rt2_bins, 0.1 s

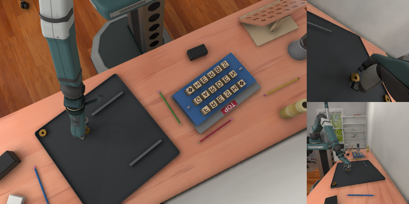R 391 512 784, 0 0 -100, 56 83 0, 14, tips 15 27 124, 15 67 126, 6 44 67. Base. Camera 208 768 1849, -10 -22 -97, -90 44 0

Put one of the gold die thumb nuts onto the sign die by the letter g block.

0 125 129 140 128 128 129 253 128 128 128 128 128 128 128 128 128 128 128 128
